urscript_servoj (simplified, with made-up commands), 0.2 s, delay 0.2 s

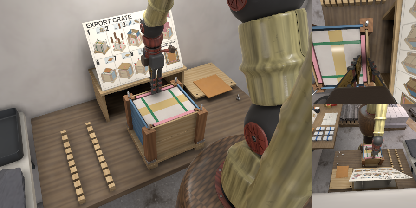R joints 20 32 36 76 0 35 -93, 617 -210 242, 0 0 -100, 96 -29 0, 20. Torso joints 409. Base. Camera -40 346 917, 57 -48 -67, -67 -75 -3
servoj([0.3432, 0.5578, 0.6324, 1.3293, -0.0064, 0.6153, -1.6181])
rq_move(216)
set_torso([0.409])
set_base([0.000, 0.000, 0.0000])

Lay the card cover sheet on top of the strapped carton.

servoj([0.3424, 0.5323, 0.6255, 1.3429, -0.0055, 0.6351, -1.6181])
rq_move(208)
